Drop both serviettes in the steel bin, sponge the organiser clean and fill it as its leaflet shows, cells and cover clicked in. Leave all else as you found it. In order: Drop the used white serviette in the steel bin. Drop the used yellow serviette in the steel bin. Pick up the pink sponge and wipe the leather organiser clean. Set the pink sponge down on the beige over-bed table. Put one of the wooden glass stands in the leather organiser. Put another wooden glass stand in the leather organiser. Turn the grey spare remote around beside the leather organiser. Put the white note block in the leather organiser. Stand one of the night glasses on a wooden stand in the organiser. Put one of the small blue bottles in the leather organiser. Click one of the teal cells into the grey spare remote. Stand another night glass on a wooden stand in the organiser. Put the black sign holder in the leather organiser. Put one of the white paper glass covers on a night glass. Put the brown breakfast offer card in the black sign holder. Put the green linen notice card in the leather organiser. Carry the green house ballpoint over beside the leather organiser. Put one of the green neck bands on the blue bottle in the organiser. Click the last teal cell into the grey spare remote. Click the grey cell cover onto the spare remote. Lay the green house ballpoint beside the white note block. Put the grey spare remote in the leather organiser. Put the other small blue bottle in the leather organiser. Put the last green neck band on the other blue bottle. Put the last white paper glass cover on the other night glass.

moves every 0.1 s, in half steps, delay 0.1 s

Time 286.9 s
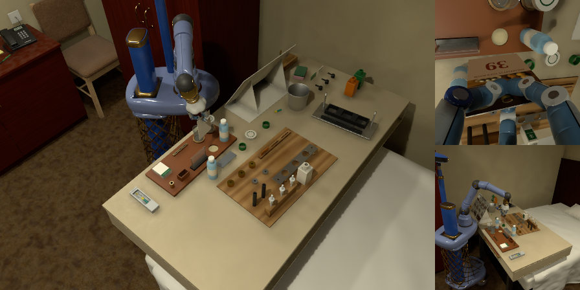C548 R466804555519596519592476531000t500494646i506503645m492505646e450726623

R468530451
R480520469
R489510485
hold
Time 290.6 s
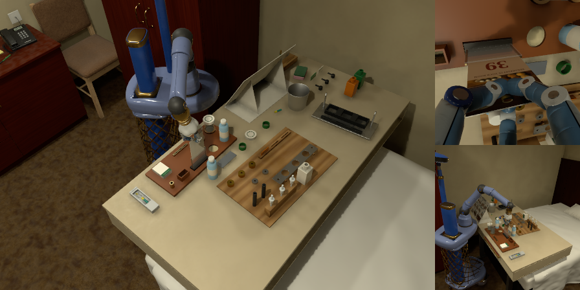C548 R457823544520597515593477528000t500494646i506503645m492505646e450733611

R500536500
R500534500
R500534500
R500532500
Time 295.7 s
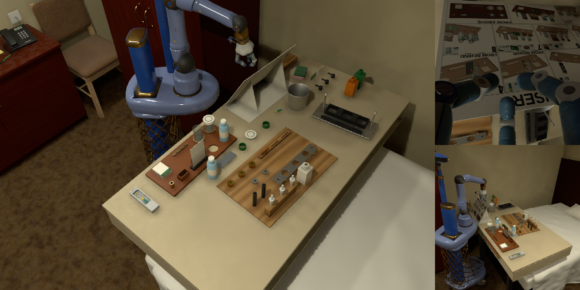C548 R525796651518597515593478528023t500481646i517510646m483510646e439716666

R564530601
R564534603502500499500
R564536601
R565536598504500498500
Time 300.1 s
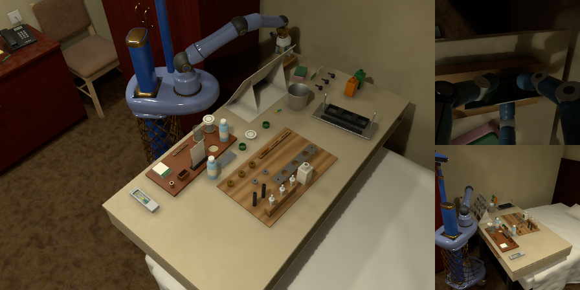C548 R586852747518596520593477528023t500481646i517510646m483509646e513766689

Rt500505500i496498500
Rt500505500i496497500m504498500
Rt500505500i496497500m504498500
Rt500505500i496497500m504498500
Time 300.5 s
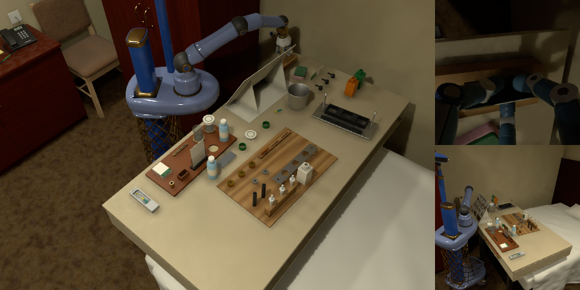C548 R586852747518596520593477528011t500488647i513507647m488507646e513766689

Rt500505500i496498500m504498500
Rt500505500i496498500m504498500
Rt500500499i496498500m500499500
Rt500499500i495497500
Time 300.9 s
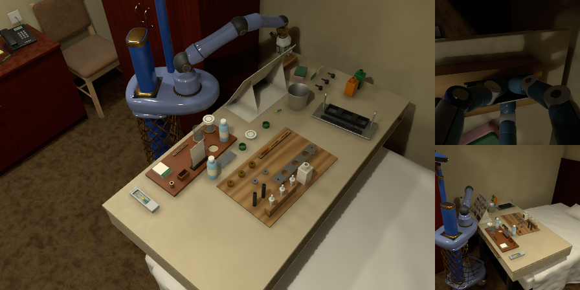C548 R586852747518596520593477528003t500492647i508505647m491506647e513766689

Rt500502499i498499499m502498499
Rt500508497i493496495m509495495
Rt500513494i488493491m515492491
Rt500514493i484491489m518490489
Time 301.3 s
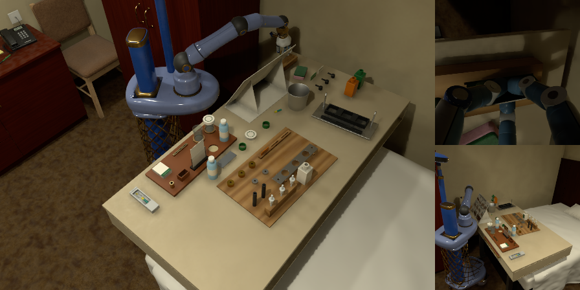C548 R586852747518596520593477528000t500493647i507504646m491505647e513766689

Rm516490489
Rt500513493
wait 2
R500494500
R500486500
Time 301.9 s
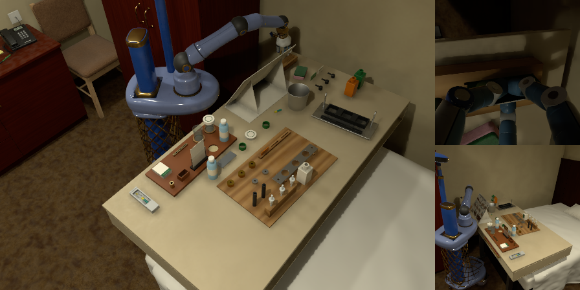C548 R586852747518596520593477528000t500494646i506504646m492505646e513766689

R499476498
R499466498
R499456498
R498446496
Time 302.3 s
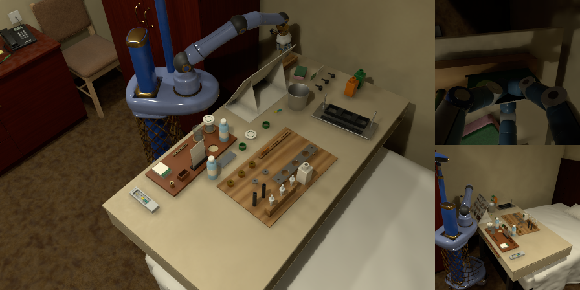C548 R586846747518596520593477527000t500494646i506504646m492505646e512764688

R497440493
R496436491
R496434491
R495432489
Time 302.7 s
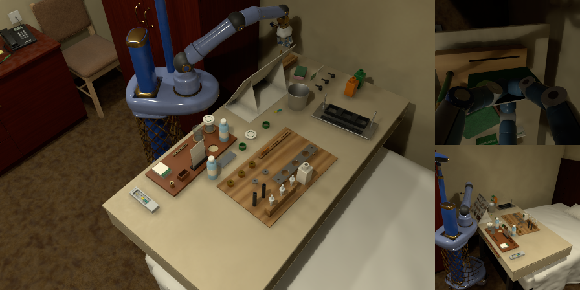C548 R585833746518596520593477527000t500494646i506504646m492505646e510759687

R494434487
R495436483
R491442474
R487450464e484466468
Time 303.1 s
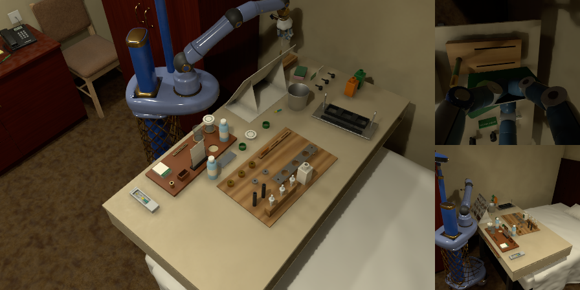C548 R584819743518596520593477527000t500494646i506504646m492505646e507753685

R479458448e478458455
R475462432
R467462419
R459460407500498500500m516490490
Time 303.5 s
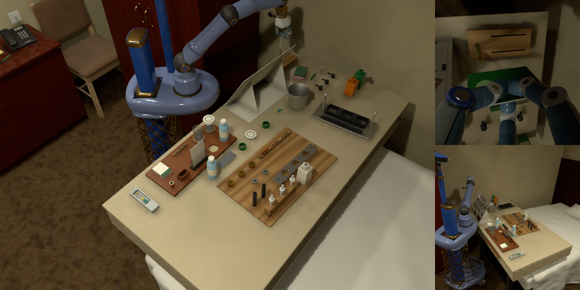C548 R579810730518596520593477527000t500495646i506504646m492505646e501743676

R453458398
R452456394
R451456397t500512493
R448456396
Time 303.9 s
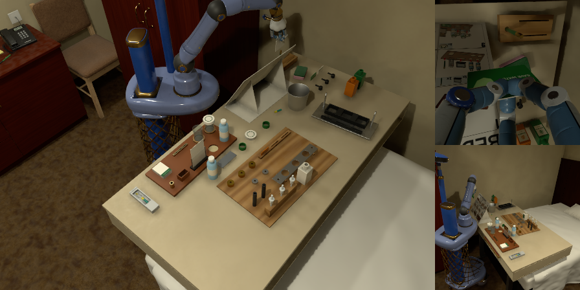C548 R570801709519596520593476528000t500495646i506504646m492505646e487730663

R446456395
R444456398499498503500
R443456398
R441456399
